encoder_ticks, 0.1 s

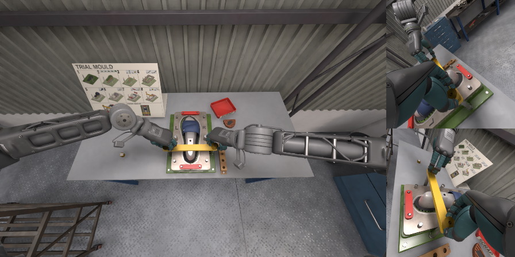R joints 104 56 -118 132 62 -41 39, 412 -96 132, -1 1 -100, 65 76 0, 22, tips 14 27 124, 23 65 125, 7 64 125, -10 42 56. L joints 99 56 -113 117 119 -48 -54, 408 121 133, 0 0 -100, 16 99 0, 22, tips 16 -27 124, 24 -64 125, 7 -65 125, -10 -42 56. Torso joints 341. Base. Head 0 63. Camera 223 0 673, 45 0 -89, 0 -100 0
3226,2684,705,3549,2754,1587,2489,22,14,27,124,23,65,125,7,64,125,-10,42,56,3177,2680,767,3376,3398,1498,1432,22,16,-27,124,24,-64,125,7,-65,125,-10,-42,56,341,0,0,2048,2047,2767

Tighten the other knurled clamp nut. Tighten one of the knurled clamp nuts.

3193,2671,738,3586,2626,1479,2716,7,21,54,114,21,50,120,6,51,120,-10,43,56,3132,2602,822,3275,3489,1317,1151,7,17,-55,113,22,-50,120,6,-51,119,-10,-43,56,341,0,0,2048,2046,2767
